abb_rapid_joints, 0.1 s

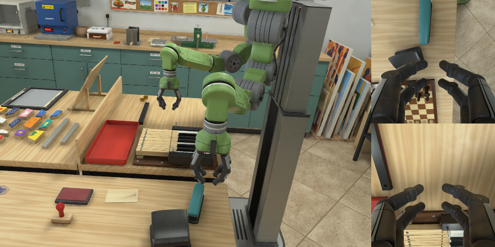R joints -22 -32 81 56 130 134 -28, 420 -59 102, -1 0 -100, -100 0 1, 30, tips 18 -23 146, 18 23 146, -18 23 146, -18 -23 147. L joints 65 -10 75 52 67 -156 -3, 264 585 171, 0 0 -100, -100 10 0, 18, tips 19 17 147, 18 -17 146, -18 -17 146, -18 17 146. Torso joints 764. Base. Camera 345 1278 677, -1 -90 -45, -100 -2 6
T_ROB_R: MoveAbsJ [-21.9,-31.7,81.4,56.0,130.4,134.5,-28.3], vmax, fine, tool0;
T_ROB_R: g_MoveTo 29.8;
T_ROB_R: Set_thumb [18.0,-22.9,146.3];
T_ROB_R: Set_index [18.4,23.0,146.2];
T_ROB_R: Set_middle [-18.4,22.7,146.5];
T_ROB_R: Set_ring [-18.4,-22.9,146.6];
T_ROB_L: MoveAbsJ [64.6,-10.3,74.5,51.5,67.0,-156.0,-3.1], vmax, fine, tool0;
T_ROB_L: g_MoveTo 18.4;
T_ROB_L: Set_thumb [18.6,17.3,146.6];
T_ROB_L: Set_index [18.4,-17.2,146.3];
T_ROB_L: Set_middle [-18.4,-17.4,146.3];
T_ROB_L: Set_ring [-18.4,17.3,146.1];
Set_torso [763.7];
Set_base [0.0,0.0,0.0];

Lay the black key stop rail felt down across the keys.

T_ROB_R: MoveAbsJ [-12.3,-24.5,79.5,49.7,131.5,132.2,-35.9], vmax, fine, tool0;
T_ROB_R: g_MoveTo 29.9;
T_ROB_R: Set_index [18.4,22.3,146.2];
T_ROB_R: Set_middle [-18.4,22.8,146.4];
T_ROB_R: Set_ring [-18.4,-22.6,146.5];
T_ROB_L: MoveAbsJ [64.6,-10.3,74.6,51.5,67.1,-156.1,-3.0], vmax, fine, tool0;
T_ROB_L: Set_thumb [18.6,17.6,146.5];
T_ROB_L: Set_index [18.4,-17.7,146.2];
T_ROB_L: Set_middle [-18.4,-17.4,146.2];
T_ROB_L: Set_ring [-18.4,18.1,146.3];
Set_base [0.1,-0.1,0.0];
